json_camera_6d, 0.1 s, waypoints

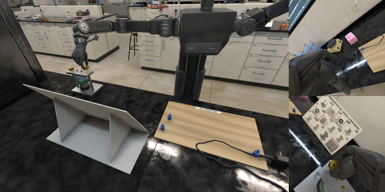R -329 -163 810, 6 80 60, -13 60 -79, 14, tips 13 20 104, 13 56 105, 6 38 53, -8 35 47, -19 35 42. L 586 -169 489, 5 80 60, 10 -60 79, 81, tips 13 10 103, 18 -89 104, 3 -90 105, -11 -90 102, -24 -88 86. Base. Camera 1424, -5 -80 -60
{"right": {"position": [-0.329, -0.163, 0.810], "rotation": [0.989, 0.029, -0.143, -0.132, 0.598, -0.791], "gripper": 0.014, "thumb": [0.013, 0.020, 0.104], "index": [0.013, 0.056, 0.105], "middle": [0.006, 0.038, 0.053], "ring": [-0.008, 0.035, 0.047], "little": [-0.019, 0.035, 0.042]}, "left": {"position": [0.586, -0.169, 0.489], "rotation": [-0.994, -0.027, 0.110, 0.104, -0.603, 0.791], "gripper": 0.081, "thumb": [0.013, 0.010, 0.103], "index": [0.018, -0.089, 0.104], "middle": [0.003, -0.090, 0.105], "ring": [-0.011, -0.090, 0.102], "little": [-0.024, -0.088, 0.086]}, "base": [0.000, 0.000, 0.000]}

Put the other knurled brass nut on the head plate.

{"right": {"position": [-0.329, -0.152, 0.818], "rotation": [0.988, 0.017, -0.152, -0.132, 0.598, -0.791], "gripper": 0.001, "thumb": [0.014, 0.037, 0.100], "index": [0.016, 0.038, 0.099], "middle": [0.006, 0.038, 0.053], "ring": [-0.009, 0.035, 0.048], "little": [-0.018, 0.034, 0.043]}, "left": {"position": [0.587, -0.168, 0.488], "rotation": [-0.994, -0.027, 0.110, 0.104, -0.602, 0.792], "gripper": 0.081, "thumb": [0.013, 0.010, 0.103], "index": [0.018, -0.089, 0.104], "middle": [0.003, -0.090, 0.105], "ring": [-0.011, -0.090, 0.102], "little": [-0.024, -0.088, 0.086]}, "base": [0.000, 0.000, 0.000]}
